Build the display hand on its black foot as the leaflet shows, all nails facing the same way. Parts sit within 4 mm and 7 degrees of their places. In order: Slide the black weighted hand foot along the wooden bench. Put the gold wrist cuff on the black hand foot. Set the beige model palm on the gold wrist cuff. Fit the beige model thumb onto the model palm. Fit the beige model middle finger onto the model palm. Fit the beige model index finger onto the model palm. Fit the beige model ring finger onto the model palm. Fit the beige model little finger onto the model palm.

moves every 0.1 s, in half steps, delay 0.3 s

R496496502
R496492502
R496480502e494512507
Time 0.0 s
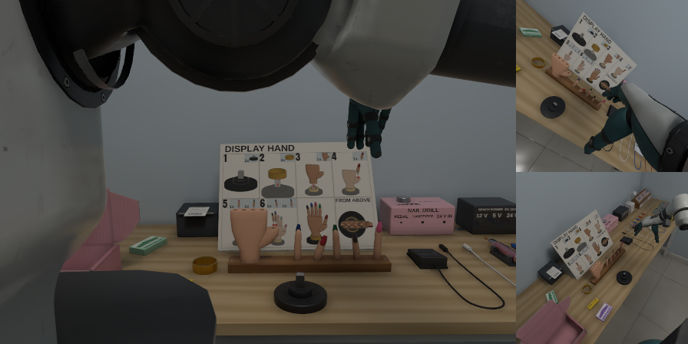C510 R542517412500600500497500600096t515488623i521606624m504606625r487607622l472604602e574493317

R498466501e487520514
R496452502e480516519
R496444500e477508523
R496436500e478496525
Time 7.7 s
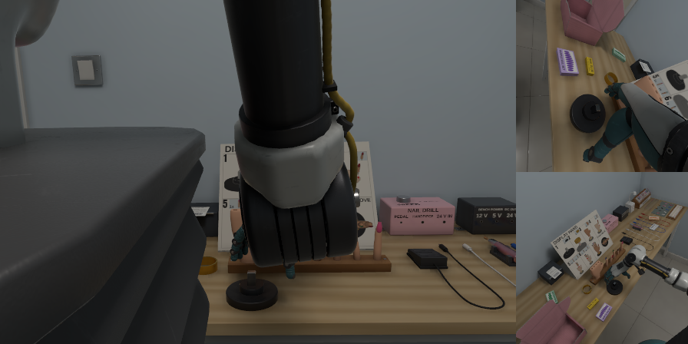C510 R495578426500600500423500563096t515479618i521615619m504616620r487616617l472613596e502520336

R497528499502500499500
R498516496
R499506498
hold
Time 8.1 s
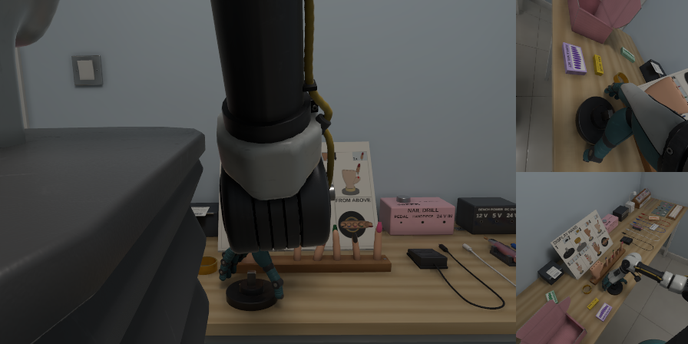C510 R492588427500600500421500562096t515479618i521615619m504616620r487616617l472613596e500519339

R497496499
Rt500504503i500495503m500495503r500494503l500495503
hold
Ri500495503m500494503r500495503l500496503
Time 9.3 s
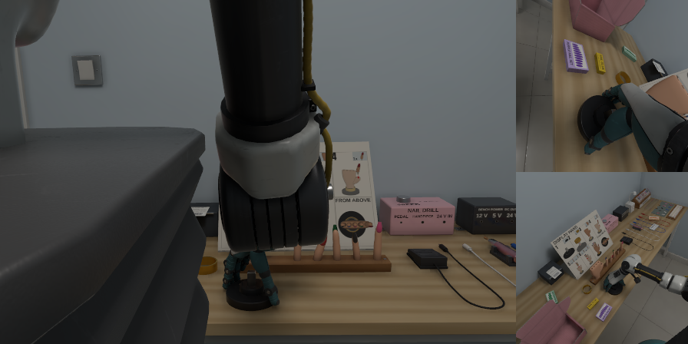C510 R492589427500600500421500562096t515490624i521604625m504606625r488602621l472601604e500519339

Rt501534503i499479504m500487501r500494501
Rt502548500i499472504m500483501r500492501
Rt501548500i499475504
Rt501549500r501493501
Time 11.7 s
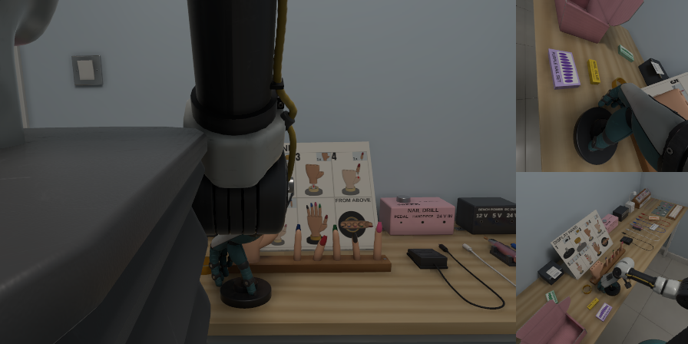C510 R482587432504600499427504568067t509496624i521573625m504583625r488590622l473589609e490517343

Rt507550491i499489498m500495499r500495500l500498500
Rt505547490i499484497m500491499r500495499
Rt502544490i500481496m500488498r500495499l500498500
Rt501544490r500494499
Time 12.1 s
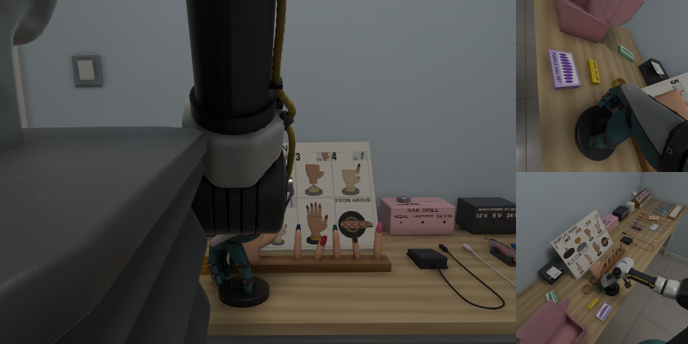C510 R482587432505600498427505568059t514506624i521577625m504583625r488585622l473583610e490517343

R495500504t500528497i500488498m500492499r500498500
R495492504t500505500i499498500m500499500r500502501l500501500
R495482504t500498500i499502500m500502500r500506501l500503500
R495466504t500496500i500504500m500504500r500507500l501502500
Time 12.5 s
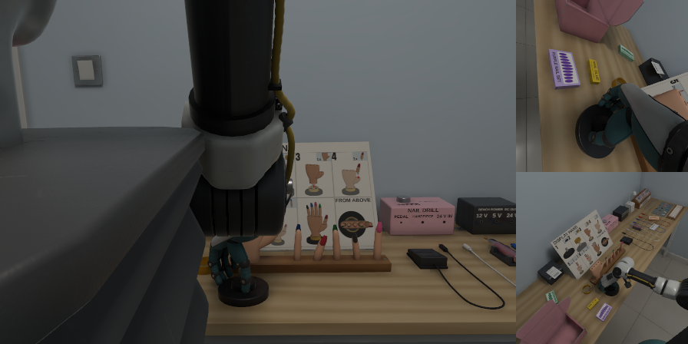C510 R482587432504600498427504568058t515507624i521577625m504583625r488578621l473581610e491517343

R496452502t498493499i500513500m500509500r500510500l501505500
R497450499t499484499i500522500m500519500r500519500l500514497
R499452498t500479496i500529496m500528495r500527496l499524490
R499452498t500480493i500526493m500521495r500524494l499522489
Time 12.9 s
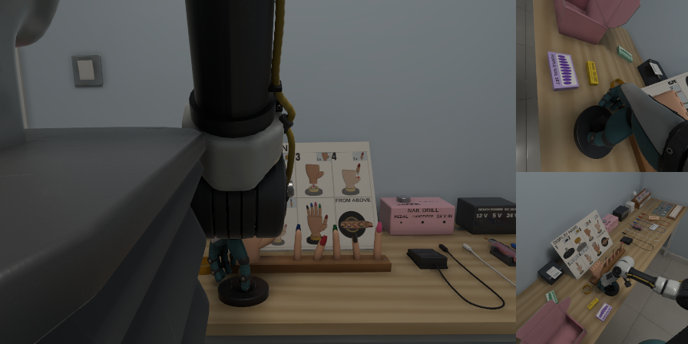C510 R482583433504600499427504568064t515504624i521579625m504586625r488584622l473583610e491518341

R499456498t500487494m500513495
R499466498t500494496l499508494
R498478496t502499499
R498488496
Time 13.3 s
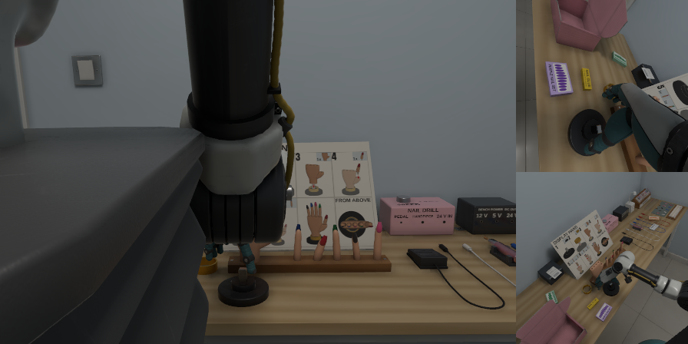C510 R482574433504600499427504568096t515482620i521611621m504613621r488612618l472607600e490519340

hold
R497496499t499500500
hold
hold
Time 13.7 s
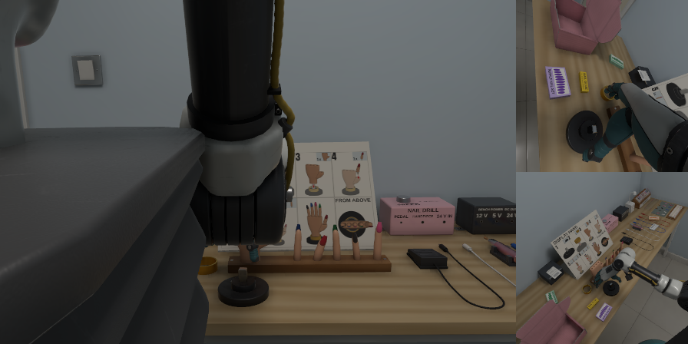C510 R482570432504600498427504568096t517479618i521615619m504615620r488615616l472612596e490519340

R499492498
R499488498
R502478495500502500500
R504470489500504500500
R516462471500512500500
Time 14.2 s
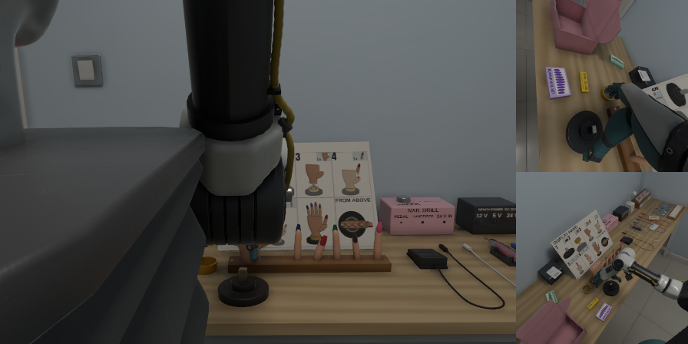C510 R482569432504600498427504568096t516479618i521615619m504615620r488615616l471613596e490519340

R529456451499520498500
R543464427499530498500
R552478414500536500500
R555492406498540501500
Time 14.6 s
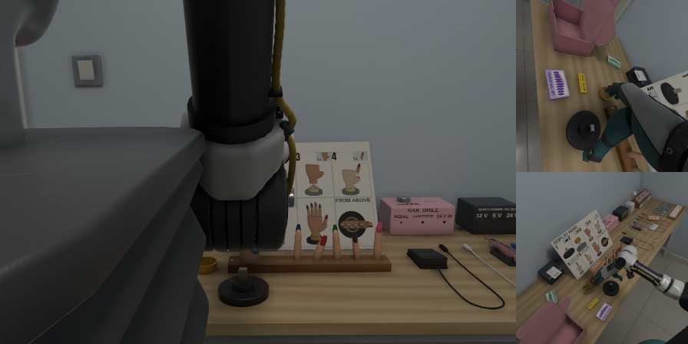C510 R484564429504600498431504572096t516479618i521615619m504615620r488615616l471613596e492522334

R559496405498542501500
R553500412498540501500
R550504419500536500500
R537510438500526500500
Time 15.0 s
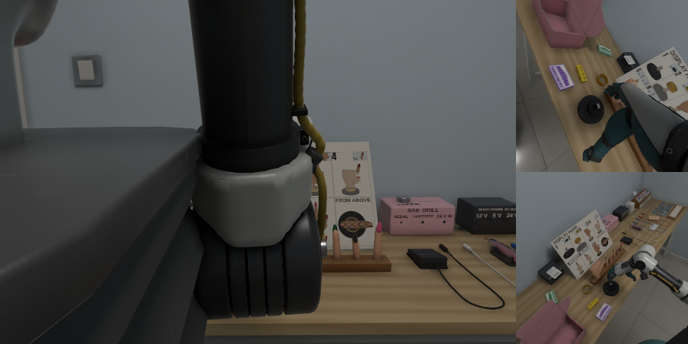C510 R495560412503600497452504587096t516479618i521615619m504615620r488615616l471613596e499528314

R524512459499518498500
R509510481
hold
R498500501
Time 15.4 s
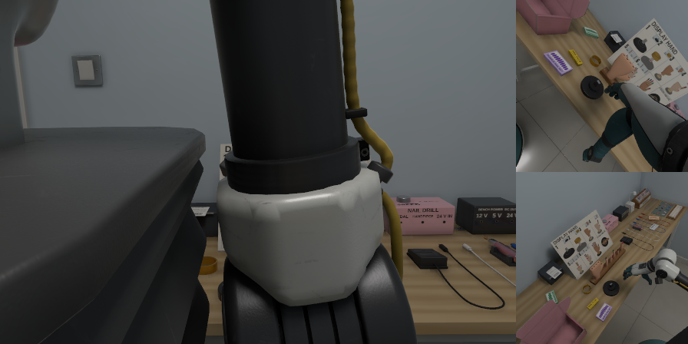C510 R504561397502600497472503596096t516479618i521615619m504615620r488615616l471613596e505528298

hold
hold
hold
hold
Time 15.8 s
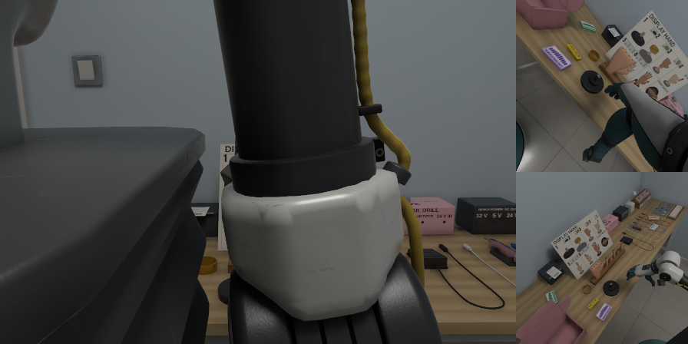C510 R505563395502600496475504597096t516479618i521615619m504615620r488615616l471613596e505528297

R498498501
hold
R499498503
hold
R498498501
hold
B500499501
B500497506
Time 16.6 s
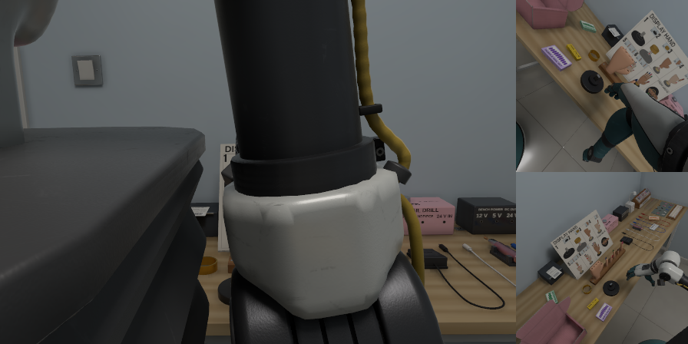C510 R506563396502600496475504597096t516479618i521615619m504615620r488615616l471613596e505528297

B499493514
B498489524
B498485532
B498481539
B498478546
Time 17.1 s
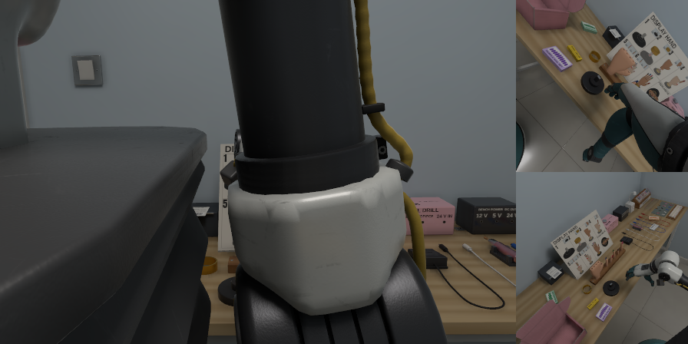C510 R504563397503600496472504596096t516479618i521615619m504615620r488615616l471613596e508528299

B498474554
B498472560
B498469566
B498467570
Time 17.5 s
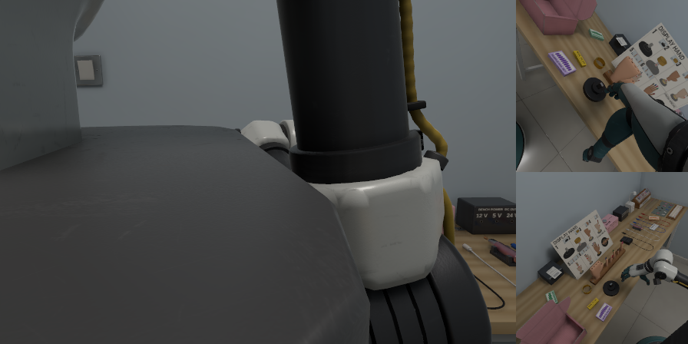C510 R500563403503600497460504591096t516479618i521615619m504615620r488615616l471613596e517528307

B498464575
B498463577
B498462580
B497462580
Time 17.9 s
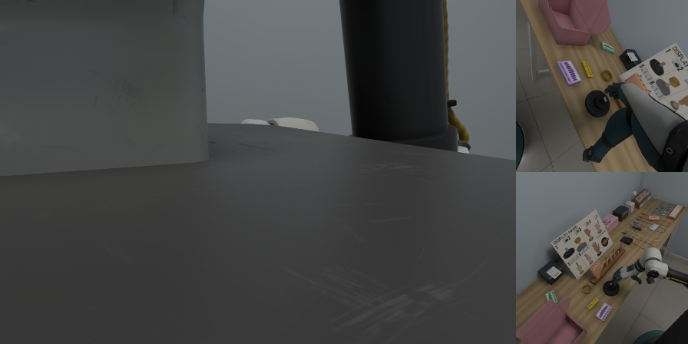C510 R491563411504600498442504581096t516479618i521615619m504615620r488615616l471613596e527528322

B497461581
B498462580
B498462579
B498464576
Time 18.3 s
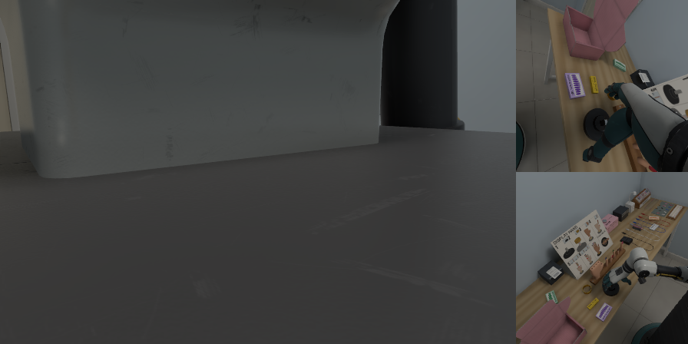C510 R479563419504600498424504564096t516479618i521615619m504615620r488615616l471613596e535528340

B498465574
B498467569
B498469564
B498472559
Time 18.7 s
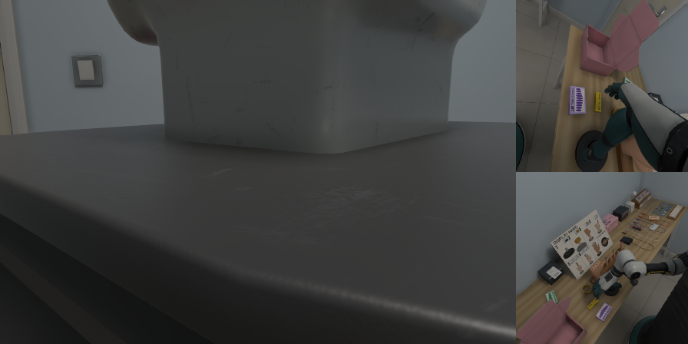C510 R465563423504600499410504544096t516479618i521615619m504615620r488615616l471613596e538528360

B498476552
B498479546
B498482538
B498486530
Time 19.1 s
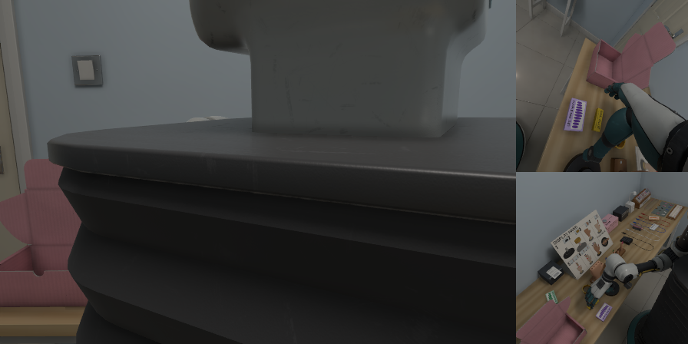C510 R453563424504600500404504526096t516479618i521615619m504615620r488615616l471613596e538528375

B499490521
B499494512
B500498505
hold
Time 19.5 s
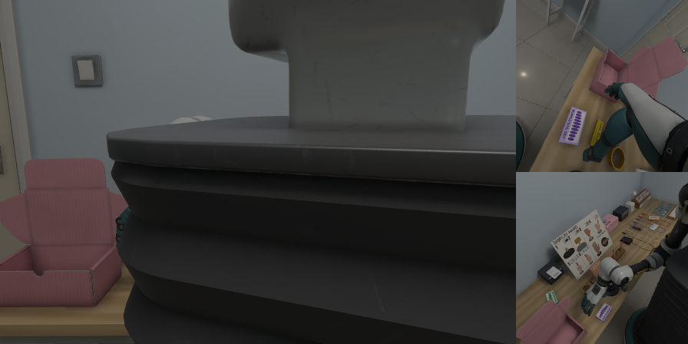C510 R447563423504600501401504516096t516479618i521615619m504615620r488615616l471613596e536528383

hold
hold
hold
R510492501500504500500
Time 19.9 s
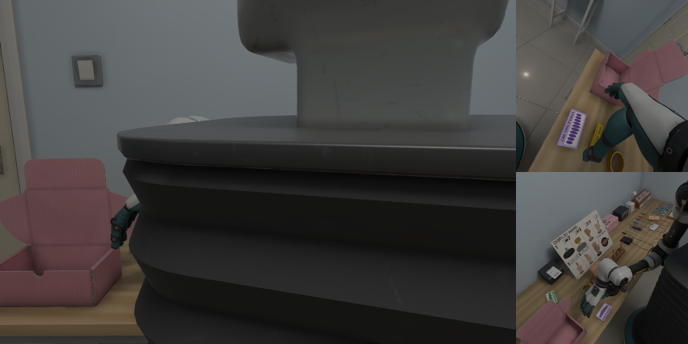C510 R446563423504600501401504514096t516479618i521615619m504615620r488615616l471613596e536528384

R523486502500510500500
R547486506501518501500
R568490510500526503500
R587504514500534503500
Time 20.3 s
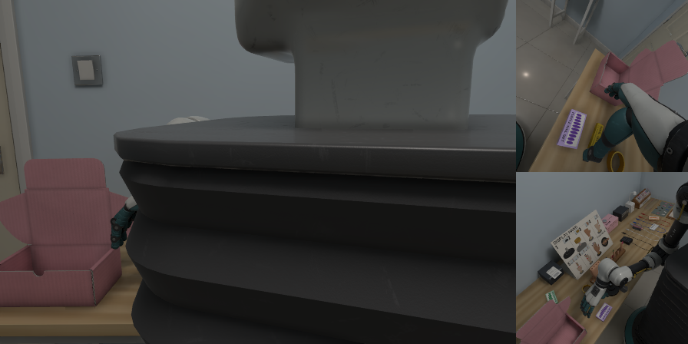C510 R447562423504600501401504516096t516479618i521615619m504615620r488615616l471613596e538528384

R597520515500538503500
R602540517500540503500
R601552516500538503500
R592554513501536501500
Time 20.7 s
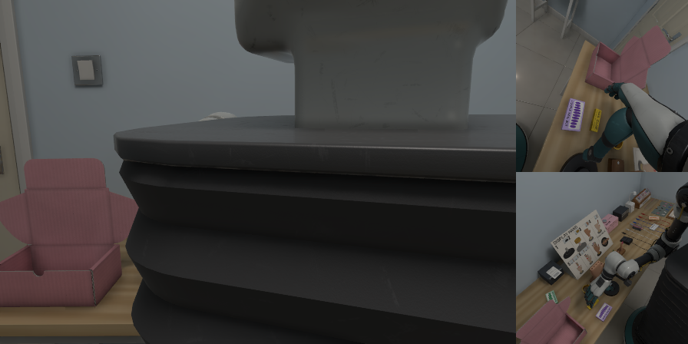C510 R461562426502600500406502535096t516479618i521615619m504615620r488615616l471613596e558523386

R580546512501532501500
R555530509501524501500
R536518506500514500500
R516508501
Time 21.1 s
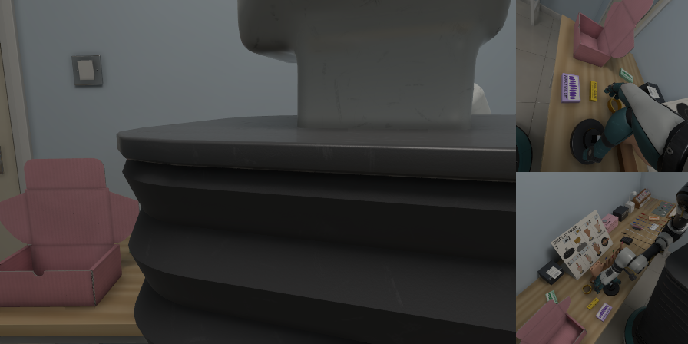C510 R481572429500600500419500558096t516479618i521615619m504615620r488615616l471613596e576513385

hold
hold
hold
R497498500500502500500
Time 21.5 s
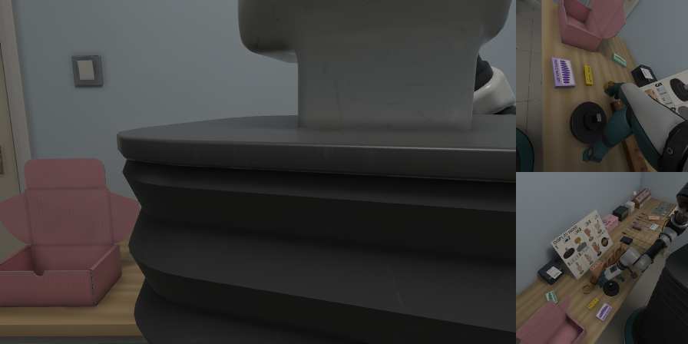C510 R488576430500600500424500565096t516479618i521615619m504615620r488615616l471613596e580511385

R497500500
R497508500
R496516499
R496532499501500499500
R496544499
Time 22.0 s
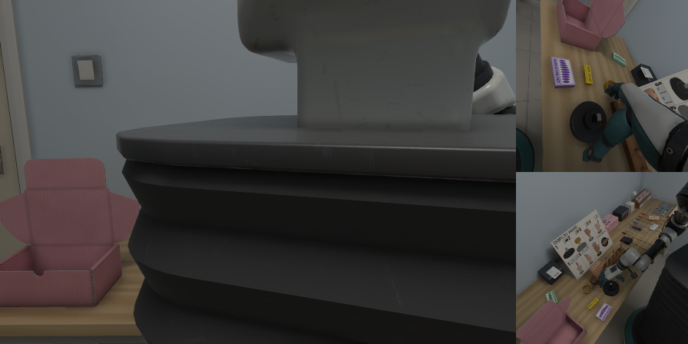C510 R488576430500600500424500566096t516479618i521615619m504615620r488615616l471613596e579511385

R497548500
R499544499500502500500
R499532499
R499518499
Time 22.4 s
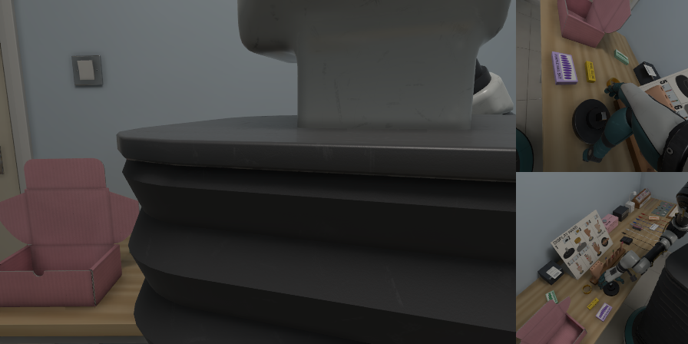C510 R488583430500600500424500566096t516479618i521615619m504615620r488615616l471613596e576514381

hold
hold
hold
Rt500504503i500495503m500496503r500497503l500494505
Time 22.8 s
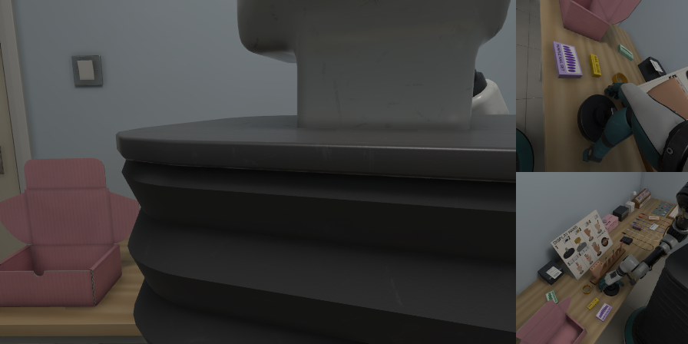C510 R488589430500600500425500566096t516479618i521615619m504615620r488615616l471613596e574516380

hold
Ri500495503m500495503r500496503
Rt500506503i500495503m500495503r500494503l501493504
Ri500495503m500495503r500494503
Rt500505502i500494503m500495502r500494502
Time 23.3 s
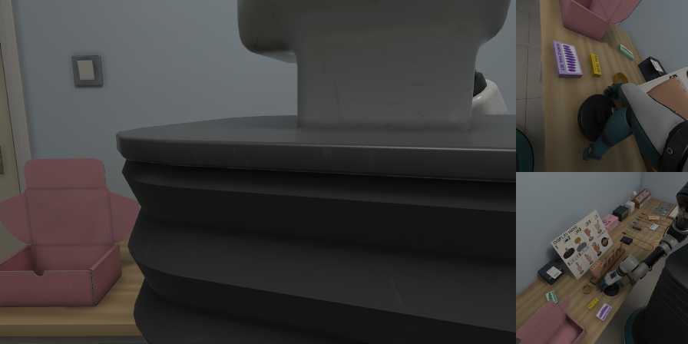C510 R488589430500600500425500566096t515482620i521611621m504612622r488613619l471608600e574516380

Rt500505502i500494502m500499500r500495501l500500501
Rt500504501i500499500r499495500l500501500
Rr499495500
R500500497t500502501r500495500l500496502
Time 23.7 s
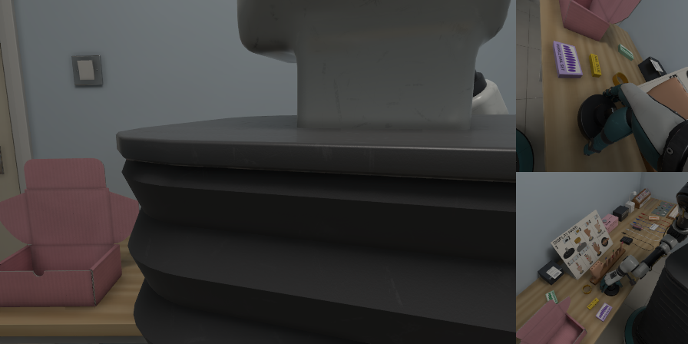C510 R488589430500600500425500566096t515487623i521606624m504608625r488606622l472602603e574516380

Rt499508501r500499500
hold
Rt500511502i500494502m500498500r500498501l500501500
Rt500527503i500484504m500492501r500495501
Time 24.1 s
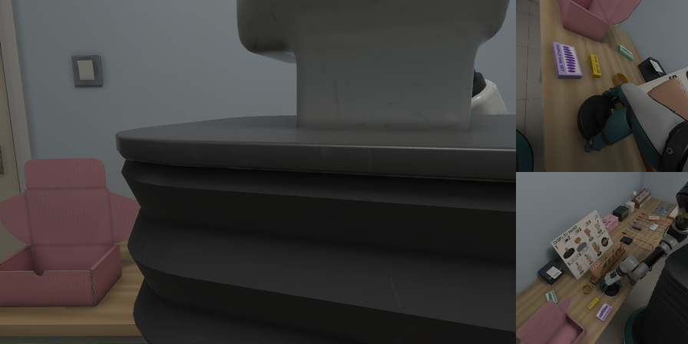C510 R487589431500600500425500566096t515491624i521605624m504608625r487602621l472600605e574516380

Rt501545500i500475505m500487501r501492501
Rt502549498i499473504m500486501r501492501
Rt502550497i499473504m500487502r501492501l499500500
Ri499474504
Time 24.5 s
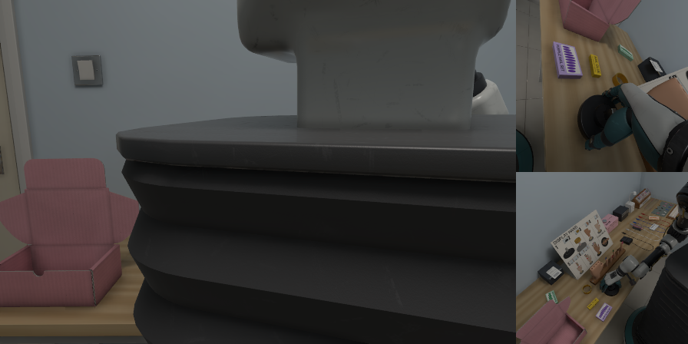C510 R488589430500600500425499566096t516494624i521604625m504606625r487602622l472599605e574516380

Rl500501500
hold
hold
R497498500
R492496500
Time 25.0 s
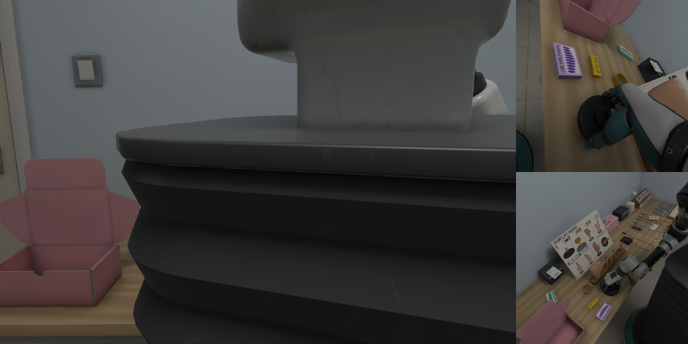C510 R487589430499600501425499566095t516494624i521603625m504605625r487600622l472599605e574516380

R482496505
R470496508
R463496509t502553497i499478503m501491500r501496500
R461498509i499482503m501494500r500502500
R462500511t503547500i500484502m501495500r500504499
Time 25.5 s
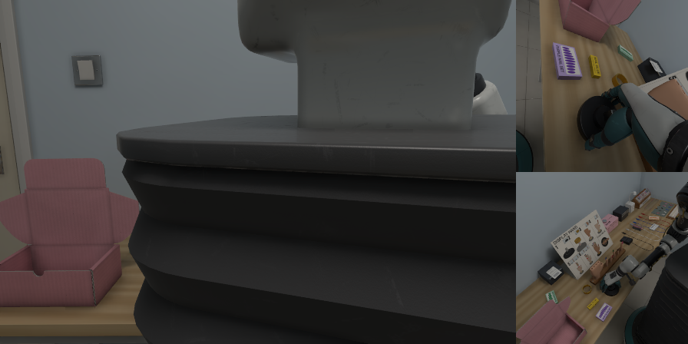C510 R486589431500600500425500566095t515491624i521600626m503602626r487598622l472600605e572517380

R466502509t503542502i501489502m500498500
Rt504535503i501492501m500499500r500499500
Rt504530504i501497501m500502500r500499500
Rt504524504i501501500m500504500
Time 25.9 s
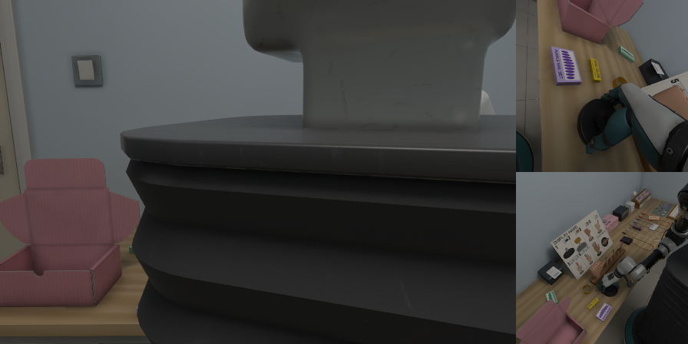C510 R483589432501600500425501567093t512488623i520594627m504598626r488599622l472600605e567519381

R487500505t504517504i501504499m500505500r500501500
Rt504514504i500504499m500505500r500502500
Rt502507502i500501500m500501500r500501500
Rt500501500i500499500m500497500r500499500
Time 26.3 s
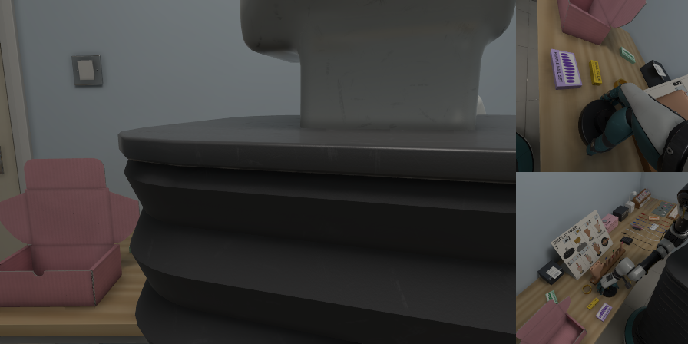C510 R481589432502600499425502566095t511488622i521595627m504601626r488598622l472600605e566520381

R493498502t500498500i500501500m500499500r500501500l500502499
Rt500497499i500503499m500502500r500504500l500504498
Rt501493498i500513495m500510497r500514496l500510494
Rt503489494i500513494m500511495r500515495l500509494
